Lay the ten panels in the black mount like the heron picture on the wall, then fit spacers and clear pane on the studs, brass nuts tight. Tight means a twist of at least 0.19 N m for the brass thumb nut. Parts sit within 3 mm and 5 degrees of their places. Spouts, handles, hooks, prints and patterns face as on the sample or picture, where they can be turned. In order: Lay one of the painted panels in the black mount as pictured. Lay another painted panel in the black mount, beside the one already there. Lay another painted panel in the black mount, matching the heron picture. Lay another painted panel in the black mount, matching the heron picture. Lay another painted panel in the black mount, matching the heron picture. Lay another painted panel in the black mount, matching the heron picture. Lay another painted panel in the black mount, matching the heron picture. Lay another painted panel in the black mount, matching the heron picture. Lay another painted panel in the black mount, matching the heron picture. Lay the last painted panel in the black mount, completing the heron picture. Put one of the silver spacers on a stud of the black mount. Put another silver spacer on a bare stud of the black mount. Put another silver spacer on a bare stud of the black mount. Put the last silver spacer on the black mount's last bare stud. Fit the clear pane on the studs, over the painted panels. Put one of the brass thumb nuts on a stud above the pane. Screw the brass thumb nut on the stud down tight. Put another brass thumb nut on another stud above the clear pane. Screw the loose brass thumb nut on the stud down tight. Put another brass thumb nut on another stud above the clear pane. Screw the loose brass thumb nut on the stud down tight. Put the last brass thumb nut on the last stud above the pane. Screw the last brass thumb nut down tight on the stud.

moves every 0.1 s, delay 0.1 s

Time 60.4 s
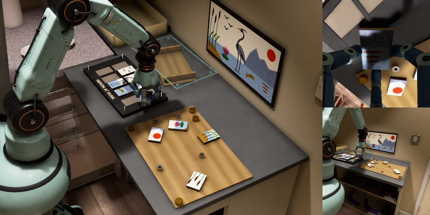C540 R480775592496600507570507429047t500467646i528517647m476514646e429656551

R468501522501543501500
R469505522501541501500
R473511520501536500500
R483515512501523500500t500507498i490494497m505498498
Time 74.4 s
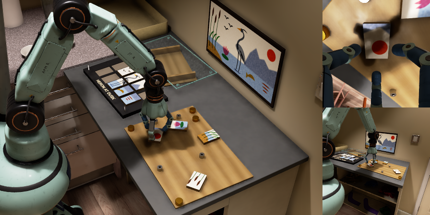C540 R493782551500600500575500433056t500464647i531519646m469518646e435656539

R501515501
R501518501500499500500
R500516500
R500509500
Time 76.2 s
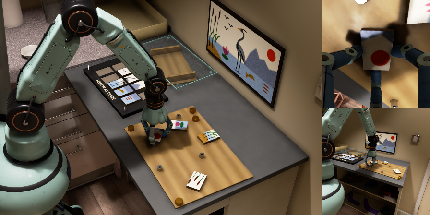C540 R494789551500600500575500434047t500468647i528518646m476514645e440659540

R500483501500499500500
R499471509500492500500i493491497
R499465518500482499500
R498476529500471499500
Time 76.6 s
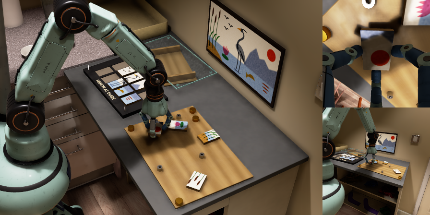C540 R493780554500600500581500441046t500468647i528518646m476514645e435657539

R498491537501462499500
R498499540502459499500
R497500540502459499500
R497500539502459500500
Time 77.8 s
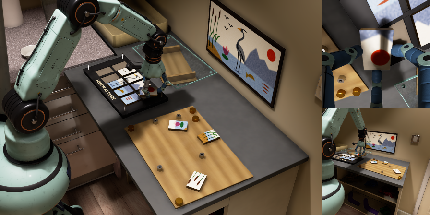C540 R490776607495600505530497595047t500468647i529517646m477515645e437664560

R498512533502466502500
R499516521501478501500
R499516509501490500500i492491497m502498500
R499510502
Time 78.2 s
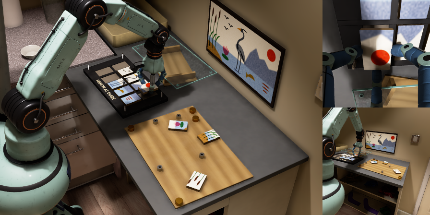C540 R489782617492600504496496600047t500468647i529517646m477515645e441670567

hold
hold
hold
R500504499500502500500
R500508499500503500500
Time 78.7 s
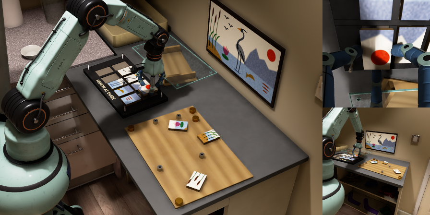C540 R489783617492600504495495600047t500468647i529517646m476514646e441670567

R500508500
R500506500500501500500
R501504500
hold
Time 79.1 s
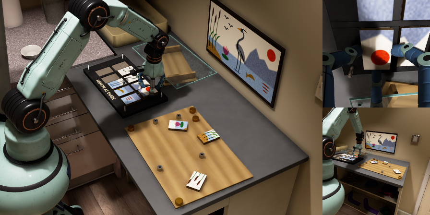C540 R489786617492600505498495600047t500468647i529517646m476514646e442672568

R501500500
R502500500
hold
hold
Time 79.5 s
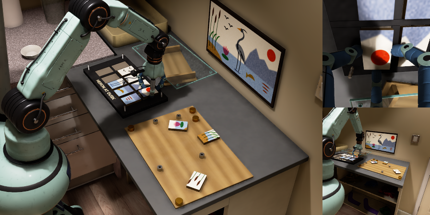C540 R489786617492600505498495600047t500468647i530517646m477514646e443672568

Rt500506499i494493498m501499500
Rt500502500i498498500
Rt500499500i501501500m499501500
Rt500497500i502502500m497502500
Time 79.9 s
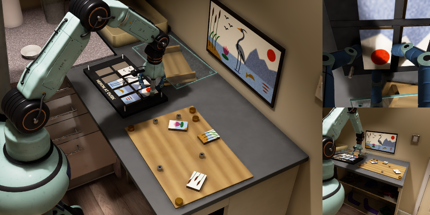C540 R489786617492600505498495600048t500467647i530517647m476514646e443672568

Ri502501500
hold
Ri500499500
Ri499499500
R500499500
R500493499499500499500
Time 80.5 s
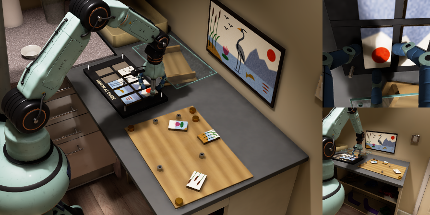C540 R490786617492600505498495600053t500465647i532518647m474516646e443672568

R502485497498501497500m497502500
R507477487497505495500m496502501
R514474475496510494500
R522482462497515496500
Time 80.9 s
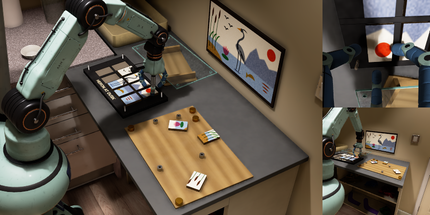C540 R491780614496600502501498600054t500464647i531518647m472517646e440669566

R527493453499518498500
R529499450499519500500m499500500
R530500450499520500500
R530501451499520500500
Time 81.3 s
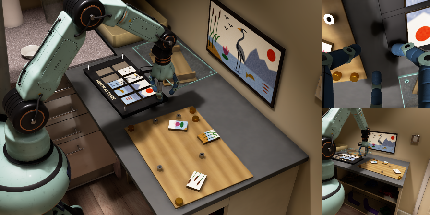C540 R504775592500600500531500595055t500464647i531517647m470518647e443665554

R529501451500519500500
R527505453500518499500
R523510460499515499500
R515514475499510500500
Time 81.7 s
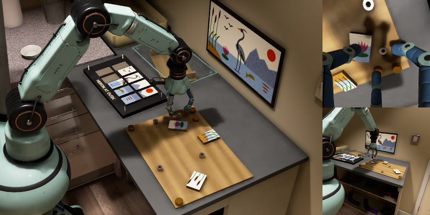C540 R516777572500600500556500583056t500464647i531517647m469518647e449667547

R506514490
R501509497
hold
hold
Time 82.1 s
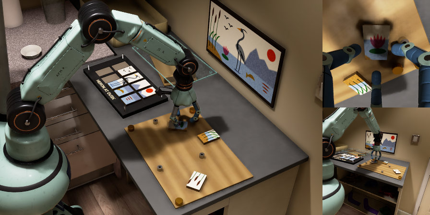C540 R519782567499600500561500579056t500464647i531517647m469518647e451669546

hold
R500507501500501499500
R500514502
R499517501
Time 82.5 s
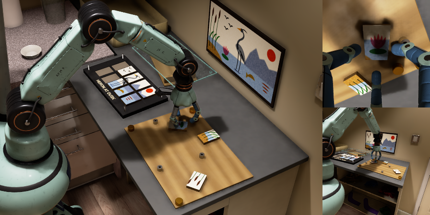C540 R519784567500600500561500579056t500464647i531517647m469518647e452670547

R499516501
R500510500
hold
hold
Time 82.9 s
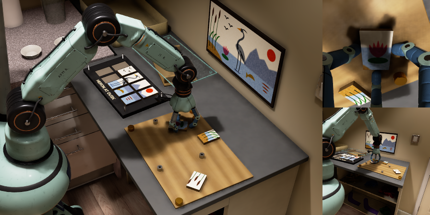C540 R519789567500600500561500579056t500464647i531517647m469518647e454672547

hold
Rt500513500i489494500m511493500
hold
Rt500502499i498499499m501499499
Rt500503497i495495497m502499497
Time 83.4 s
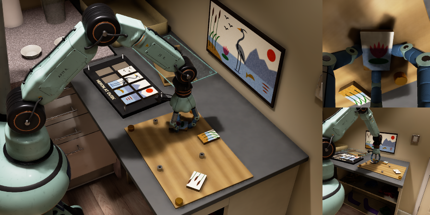C540 R519789567501600500561500579048t500469649i529518648m474515648e454672547

Rt500504496i492492495m504498496
Rt500505498i494493497m504499498
Ri494493497
Rt500507498i493493497m504499499
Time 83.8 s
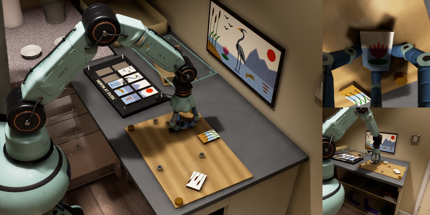C540 R519789567500600500561500579048t500467646i529517646m475515645e454672547

Ri492493497
hold
hold
Ri493493497
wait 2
R500493500
R499484501500501500500
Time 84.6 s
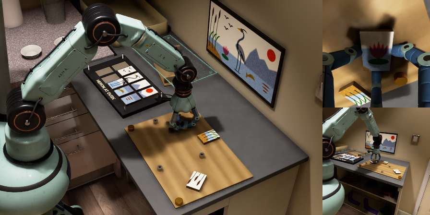C540 R519789567500600500561500579048t500468646i529517646m475515645e453672547

R493472508500507500500
R484466516501515501500
R472474527501525501500
R462489536501534501500i493492497
